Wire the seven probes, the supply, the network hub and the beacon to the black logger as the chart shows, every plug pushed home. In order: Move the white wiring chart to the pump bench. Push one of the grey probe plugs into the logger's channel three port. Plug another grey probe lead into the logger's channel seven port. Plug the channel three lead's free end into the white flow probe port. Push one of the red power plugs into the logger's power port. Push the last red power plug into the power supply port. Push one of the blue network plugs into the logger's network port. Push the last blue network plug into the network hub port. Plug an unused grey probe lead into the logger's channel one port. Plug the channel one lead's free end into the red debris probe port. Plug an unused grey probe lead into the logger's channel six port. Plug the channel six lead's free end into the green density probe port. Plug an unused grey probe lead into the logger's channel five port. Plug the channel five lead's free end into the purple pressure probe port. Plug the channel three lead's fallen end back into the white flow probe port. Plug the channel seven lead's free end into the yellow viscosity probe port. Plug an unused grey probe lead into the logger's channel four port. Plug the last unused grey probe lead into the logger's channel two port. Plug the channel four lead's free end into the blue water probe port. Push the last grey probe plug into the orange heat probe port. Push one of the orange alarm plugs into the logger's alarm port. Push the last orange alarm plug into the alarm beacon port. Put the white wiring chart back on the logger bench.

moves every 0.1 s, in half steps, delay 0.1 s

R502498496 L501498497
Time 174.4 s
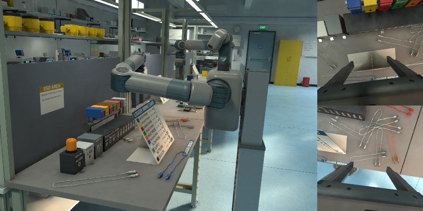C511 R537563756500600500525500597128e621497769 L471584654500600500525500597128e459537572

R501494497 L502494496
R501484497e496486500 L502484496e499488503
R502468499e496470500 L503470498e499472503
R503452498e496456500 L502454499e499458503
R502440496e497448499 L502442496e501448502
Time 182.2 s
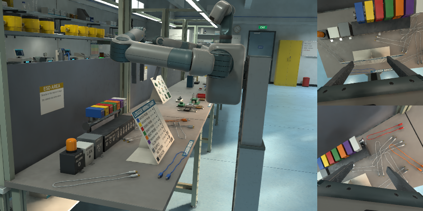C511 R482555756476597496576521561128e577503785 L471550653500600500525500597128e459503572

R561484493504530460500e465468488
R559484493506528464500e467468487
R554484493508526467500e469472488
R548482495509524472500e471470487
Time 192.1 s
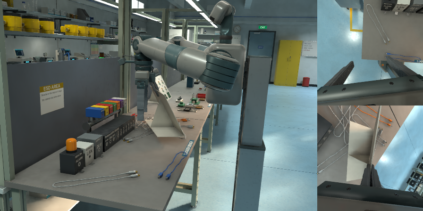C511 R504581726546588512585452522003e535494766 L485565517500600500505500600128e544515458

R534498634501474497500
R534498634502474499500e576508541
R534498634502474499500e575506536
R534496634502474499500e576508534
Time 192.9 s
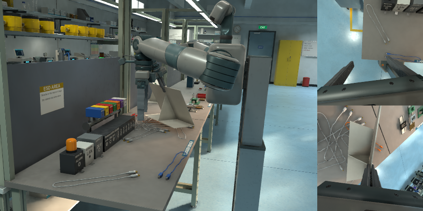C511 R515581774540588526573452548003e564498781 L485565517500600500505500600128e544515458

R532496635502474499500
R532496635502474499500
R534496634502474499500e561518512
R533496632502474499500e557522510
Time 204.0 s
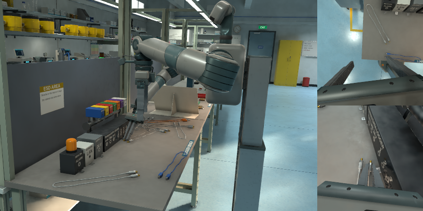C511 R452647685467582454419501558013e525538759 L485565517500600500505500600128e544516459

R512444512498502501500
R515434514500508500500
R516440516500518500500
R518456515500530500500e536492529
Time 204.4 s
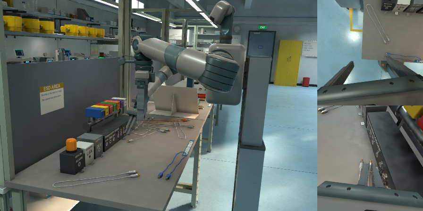C511 R453637687466582455421500561013e528532762 L485565517500600500505500600128e544516459

R518480515500542500500e554542531
R515496514500552500500
R514504515500560500500
R515508517501568502500
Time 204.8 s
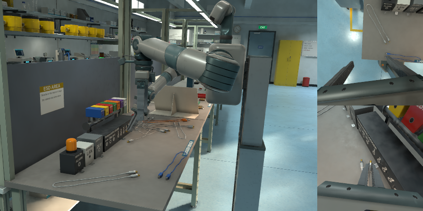C511 R456634689456583466439501579013e536536768 L485565517500600500505500600128e544516459

R516508519501572502500
R519508519499572503500
R520508518499572503500e503568475
R523510519501572502500
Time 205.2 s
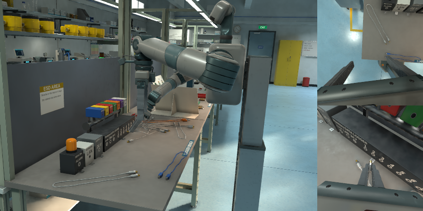C511 R459636692445583488478500598013e542551767 L485565517500600500505500600128e544515459

R522510517500568500500
R519510516500560500500
R507512515500544500500
R492512514502526499500
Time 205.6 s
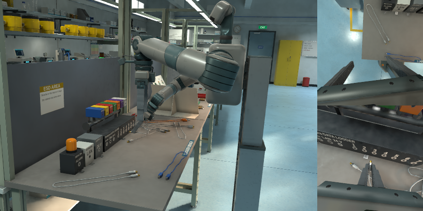C511 R462637695445583510519501598013e541562761 L485565517500600500505500600128e544516459

R486508511502512499500
hold
hold
hold
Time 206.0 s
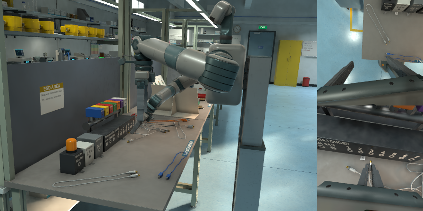C511 R460639697446583516527500596013e539565758 L485565517500600500505500600128e544516459

R500498500
R488498503
R471498506e484490493
R463498508e480490491
R461498509e481488492
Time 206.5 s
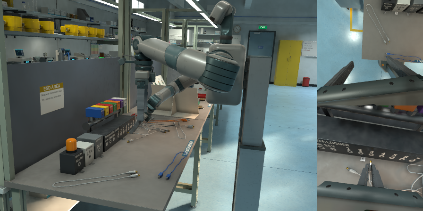C511 R458639697446583515527500596013e538565757 L485565517500600500505500600128e544516459

R470498509e485492495
R475498508
R481498507
R478498506
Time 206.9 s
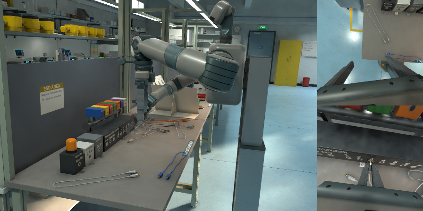C511 R452639699446583516527499596013e535563756 L485565517500600500505500600128e544516459

R476498507
R473498509
R476500507
hold
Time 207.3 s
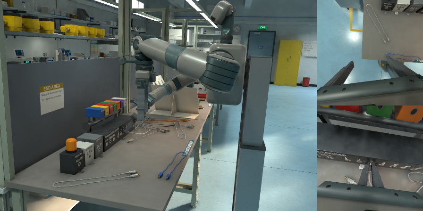C511 R450639699447584515527499596013e534562755 L485565517500600500505500600128e543516459

hold
hold
R489498504
R495498503500500507514
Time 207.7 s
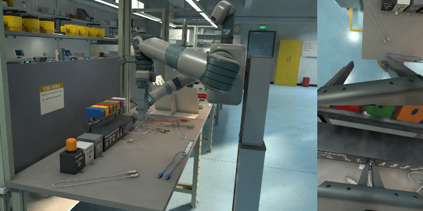C511 R450639699448584515527499596013e533562755 L485565517500600500505500600128e543516459

hold
R495498503500500504500
hold
hold
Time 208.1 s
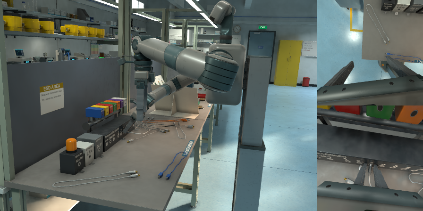C511 R448639699446583515527500596027e534563756 L484565517500600500505500600128e543516459

hold
hold
hold
R515482498
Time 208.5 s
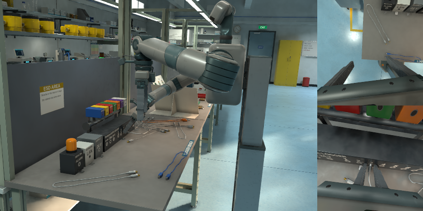C511 R449639699446583516527500596027e534563755 L485565517500600500505500600128e544516459

R529464494
R547450488e509480518
R562452484500498500500e512482521
R583460483499492498500e525484527
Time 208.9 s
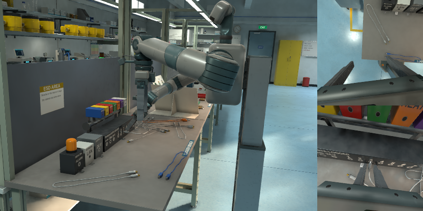C511 R454633698446583515527500596027e535561757 L485565517500600500505500600128e544516459

R597470486499484494500e539482537
R585474502499464487500e552456555
R565478519498444480500e558428566
R548476534499430475500
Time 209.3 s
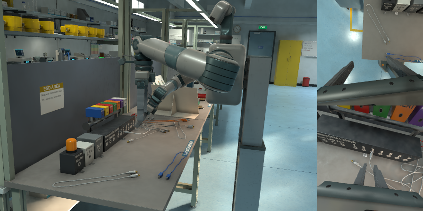C511 R469627696448585507512499599027e542557764 L485565517500600500505500600128e544516459

R545476540500426472500
R544474542502424473500
R543474544506424475500
R544474546510424478500
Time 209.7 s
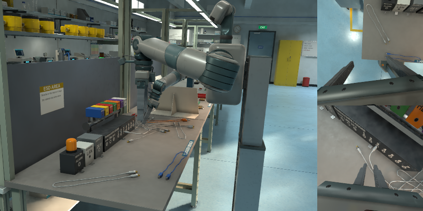C511 R477623703464593488467499594027e551541775 L485565517500600500505500600128e544515459

R545476548511426479500
R542480547510426485500
R542484547507426489500
R542488547504424495500e527468514
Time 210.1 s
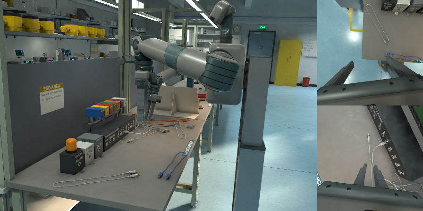C511 R485620712482597482428500569027e556531779 L485565517500600500505500600128e544515459

R542492547500424500500
R539496546495424503500
R540500544489426502500
R540502544483426503500
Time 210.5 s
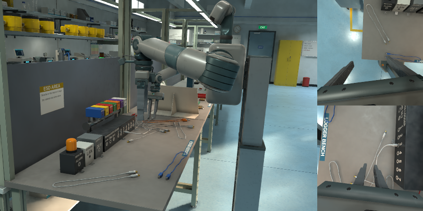C511 R492619720493596475404500529027e563526782 L485565517500600500505500600128e544516459

R542506543478424502500
R543508544474424499500
R545510543475424497500
R545508543475424494500
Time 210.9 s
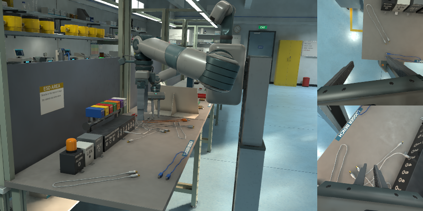C511 R499620728508592462402501482027e568527783 L485565517500600500505500600128e544516459

R546510542476426491500e462516488
R544512542477432488500e453516484
R540516539481440488500e449518481
R528524527488458491500
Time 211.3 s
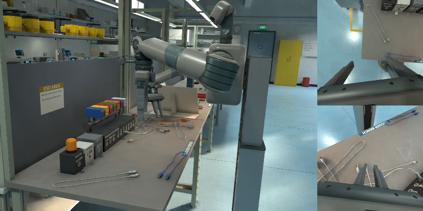C511 R507622736531584457419500442027e563531782 L485565517500600500505500600128e544516459

R516532516495476496500
R509526507
hold
hold
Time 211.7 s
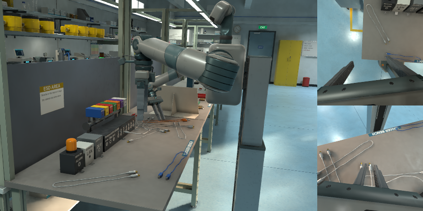C511 R510627738540582459428500430027e558534779 L485565517500600500505500600128e544516459

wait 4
R500498500
hold
hold
hold
R503516493500492500500
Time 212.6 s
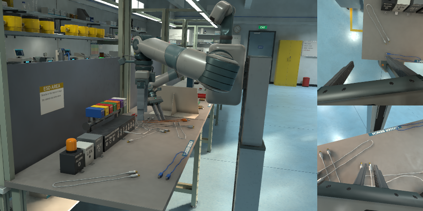C511 R510627738540582459428500430027e558534779 L485565517500600500505500600128e544516459

R507536489500482500500
R510560482500472500500
R511570479500468500500
R509568483500474500500e457534472
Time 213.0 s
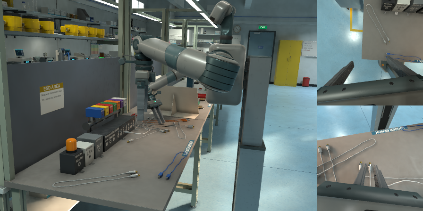C511 R510634736545582464437500422027e554537777 L485565517500600500505500600128e544516459

R507558489500484500500
R504546495501492502500
R503538498
R503524501
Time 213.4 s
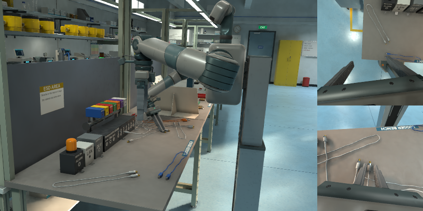C511 R511645734549582468445500416027e548543773 L485565517500600500505500600128e544515459

hold
hold
hold
R502498499500500500473
hold
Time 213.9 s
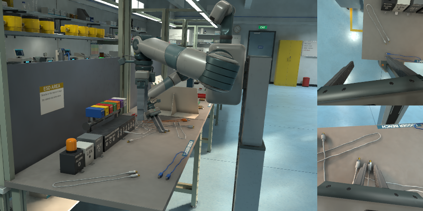C511 R511647734548582469445500416027e548545772 L485565517500600500505500600128e544515459

hold
hold
R501490502
R498472504
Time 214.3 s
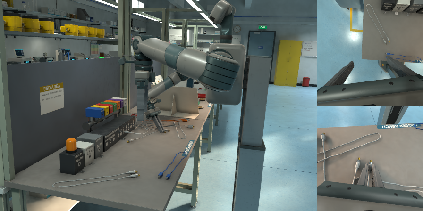C511 R511647734548582469445500416014e548545772 L485565517500600500505500600128e544515459

R492448507
R487424510
R487420510e500458512
R491430508
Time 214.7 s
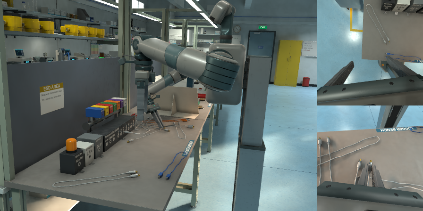C511 R509637735548582469445500416014e549541774 L485565517500600500505500600128e544515459

R494452506
hold
hold
hold
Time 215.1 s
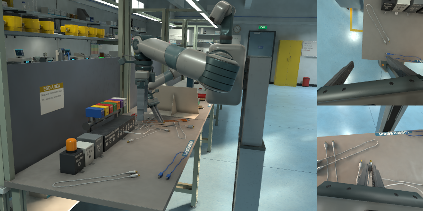C511 R508630736548582469445500416014e549536775 L485565517500600500505500600128e544516459

hold
hold
hold
hold
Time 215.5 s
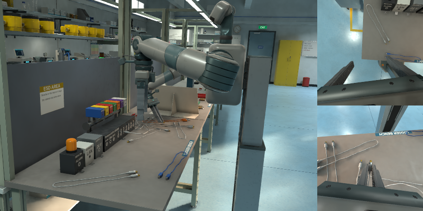C511 R508630736548582469445500416014e549536775 L485565517500600500505500600128e544516459

hold
R499492498502510503500
R493486497504524507500
R488478496509542511500
R485472495513556513500
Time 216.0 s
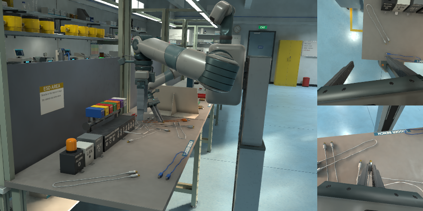C511 R507629736545583467441500420014e551535776 L485565517500600500505500600128e544516459

R481468495515566514500
R479464496518572515500e570468528
R477462497519574512500e563466523
R478462499522576510500e555468518
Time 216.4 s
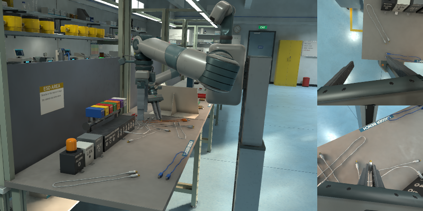C511 R504624735524589462415501448014e563531782 L485565517500600500505500600128e544516459

R481462500523576507500e546468514
R482464501521574504500e537474511
R484468500519574500500
R484476500515574498500
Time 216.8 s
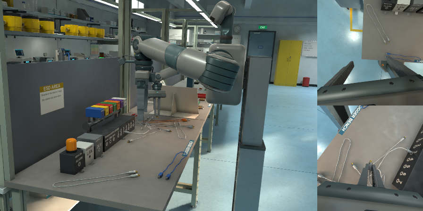C511 R500617735503595469400500492014e573525785 L485565517500600500505500600128e544516459

R484486500511576498500
R484494500506576499500
R486504499500576500500
R485512498495576503500
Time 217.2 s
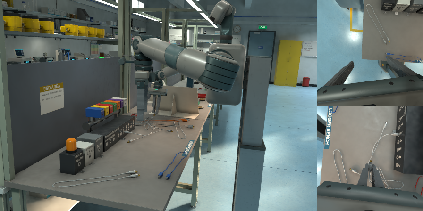C511 R497614735491597478408500539014e576523785 L485565517500600500505500600128e543516459

R485524498491576508500
R483530499489576513500e523512503
R483536499488576519500
R481538500487574522500
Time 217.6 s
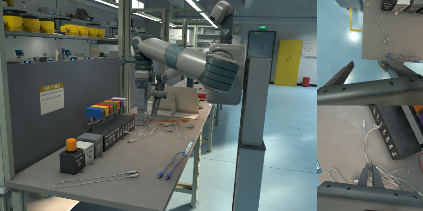C511 R493618735478596481436500577014e579526786 L485565517500600500505500600128e544516459

R482542501490574522500
R482542501493572523500
R483540503496572524500
R483540506498572524500
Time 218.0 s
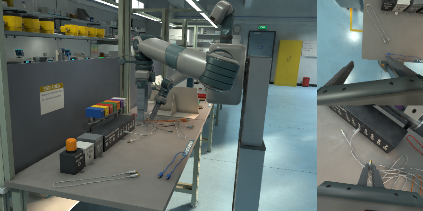C511 R490626735459591491477500597014e582531785 L485565517500600500505500600128e544515459

R476536510500564523500
R466534513501554521500
R451532515502538515500e451548480
R439532518502524508500
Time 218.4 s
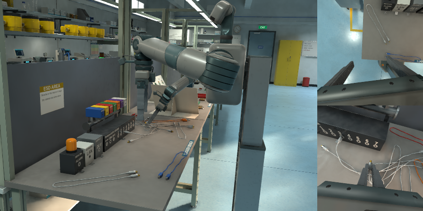C511 R485633737447584509516500599014e579542783 L485565517500600500505500600128e543515459

R437526519
R445520517
R465510512
hold
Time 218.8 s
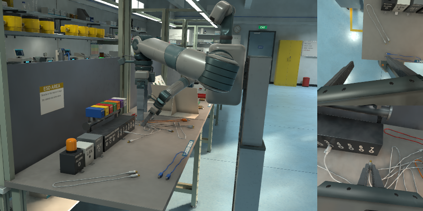C511 R474638740445582515527500596014e570547780 L485565517500600500505500600128e543516459

R497498502
hold
hold
hold
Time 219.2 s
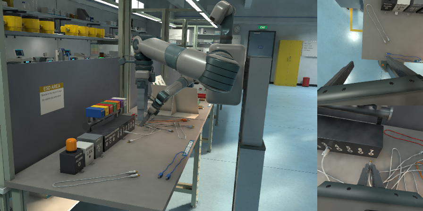C511 R472639740445582516527500596014e568548779 L485565517500600500505500600128e544516459

hold
hold
R488498503
R474498504
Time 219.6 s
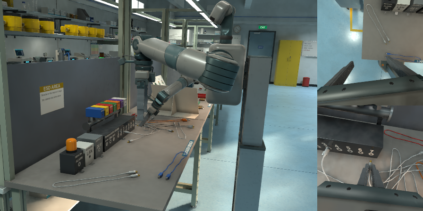C511 R472639740445582516527500596014e568548779 L485565517500600500505500600128e543516459

R465498507
R465498507
R472498508
R478498506
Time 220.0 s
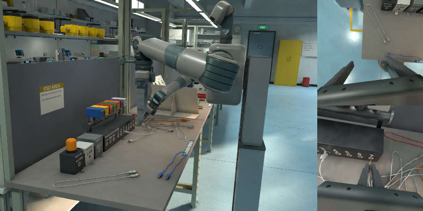C511 R466639742445582516527500596014e565548778 L485565517500600500505500600128e543516459

R481498507
R478500506e481496495
R476500507
R475500508
